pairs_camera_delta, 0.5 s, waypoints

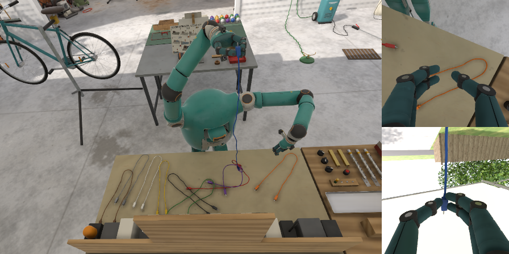R 144 -236 640, 28 63 -72, 95 -28 12, 5, tips 0 -13 145, 12 8 146, -12 10 147. L 528 143 1213, -2 52 86, 95 -26 18, 22, tips 0 20 145, 12 -19 146, -12 -19 146. Base. Camera 2038, -10 -67 -74

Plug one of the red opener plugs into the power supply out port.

R: position x=-14 y=+42 z=+45 rotation rx=+6.4 ry=-1.9 rz=+0.8 grip=-5 thumb thumb_x=+0 thumb_y=+20 thumb_z=-10 index index_x=+0 index_y=-15 index_z=-7 middle middle_x=+0 middle_y=-17 middle_z=-8 | L: position x=-83 y=+21 z=+19 rotation rx=-8.5 ry=-17.5 rz=-24.9 grip=+1 thumb thumb_x=+0 thumb_y=+0 thumb_z=+0 index index_x=+0 index_y=+0 index_z=+0 middle middle_x=+0 middle_y=+0 middle_z=+0 | base forward=+0 left=+0 turn_left=+0.0
